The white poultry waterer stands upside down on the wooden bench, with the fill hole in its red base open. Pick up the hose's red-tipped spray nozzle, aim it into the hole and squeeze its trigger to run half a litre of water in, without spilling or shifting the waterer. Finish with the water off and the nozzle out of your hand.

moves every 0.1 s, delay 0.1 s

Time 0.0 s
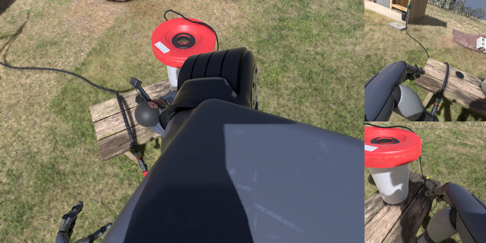C562 R481633343476587543583496555096t515488623i521606624m504606625r487607622l472604602e540623280 L428638240536559572588504453096t515512623i521394624m504394625r487393622l472396602e479608128 E429563

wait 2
R499500501501500500500
R499499503503500499500
R498499505505500499500
R496499507507500498500
R495498509508500498500
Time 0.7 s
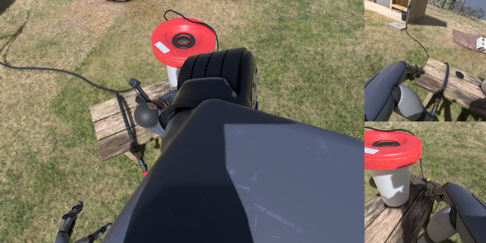C562 R480633344477586546583493555096t515488623i521606624m504606625r487607622l472604602e540623281 L428638240536559572588504453096t515512623i521394624m504394625r487393622l472396602e479608128 E429563

R494496511510500498500
R492495512513500497500e499501514
R490494513515499497500e499501517
R488492513517498497500e499501517
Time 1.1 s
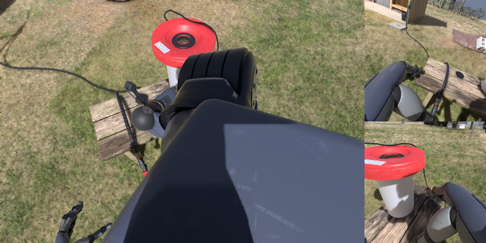C562 R478631349480578559583481553096t515488623i521606624m504606625r487607622l472604602e539624285 L428638240536559572588504453096t515512623i521394624m504394625r487393622l472396602e479608128 E429563

R486490513520497497500e498501517
R483488512522495497500e498501519
R480486510524493497500e498500520
R476484508526491497500e497499521
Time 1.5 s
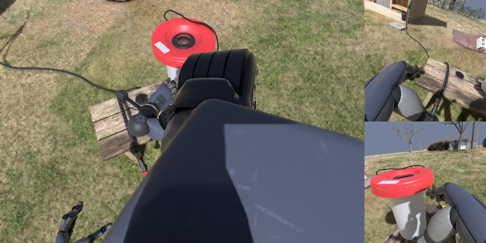C562 R472626355480560578579463549096t515488623i521606624m504606625r487607622l472604602e539624293 L428638240536559572588504453096t515512623i521394624m504394625r487393622l472396602e479608128 E429563

R473483504528489497500e496498523
R470482499529487496500
R467483493531484496500
R464485487532480496500
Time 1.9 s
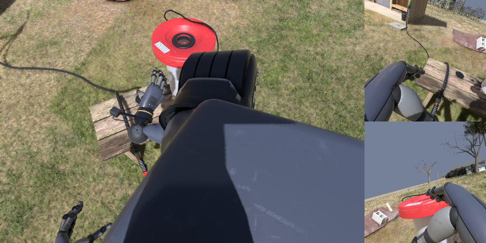C562 R460618357469526592569440540096t515488623i521606624m504606625r487607622l472604602e537624302 L428638240536559572588504453096t515512623i521394624m504394625r487393622l472396602e479608128 E429563

R463490480533476495500
R463496472533474493500
R464504465534471491500e496492528
R468514459534468489500e496490528
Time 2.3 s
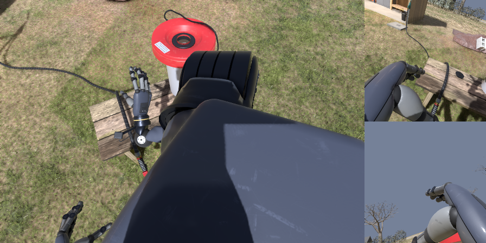C562 R443612349440487579553419526096t515488623i521606624m504606625r487607622l472604602e535621315 L428638240536559572588504453096t515512623i521394624m504394625r487393622l472396602e479608128 E429563

R474526456533465486500e495487531
R481538456532462484500e494484534
R491548460532459481500e491482537
R501552469532456479500
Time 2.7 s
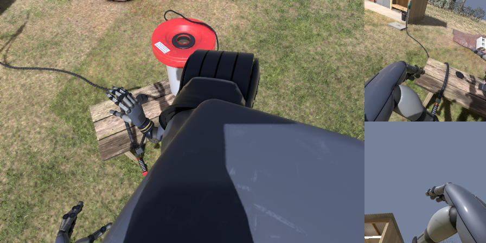C562 R430622328408474529528404501096t515488623i521606624m504606625r487607622l472604602e532616327 L428638240536559572588504453096t515512623i521394624m504394625r487393622l472396602e479608128 E429563

R508543487530455479500
R508518505524458483500e476461552
R504492512517463489500e474460546
R503477504513466494500e475463536
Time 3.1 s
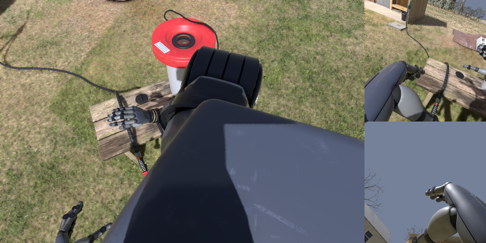C562 R432639318408503462509405470096t515488623i521606624m504606625r487607622l472604602e525604346 L428638240536559572588504453096t515512623i521394624m504394625r487393622l472396602e479608128 E429563

R507479489514466496500e475469527
R513492475519465498500e475476518
R519508470523465499500e476485511
R522520471524467500500e477491506
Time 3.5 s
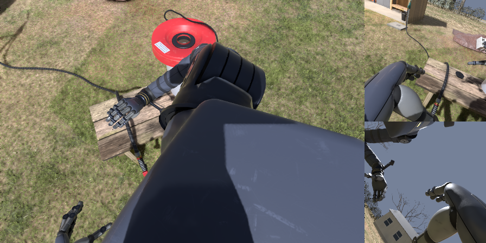C562 R436634314438523425522413456096t515488623i521606624m504606625r487607622l472604602e514591359 L428638240536559572588504453096t515512623i521394624m504394625r487393622l472396602e479608128 E429563

R522527477525470501500
R520530484525471503500
R518531492525472504500
R515531500526473505500
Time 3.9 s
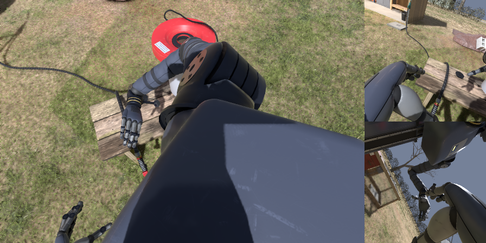C562 R447645304474552419546433442096t515488623i521606624m504606625r487607622l472604602e505587360 L428638240536559572588504453096t515512623i521394624m504394625r487393622l472396602e479608128 E429563

R511530509527475506500
R506528517526476507500
R501525523526477508500
R496522528526478508500e478489500
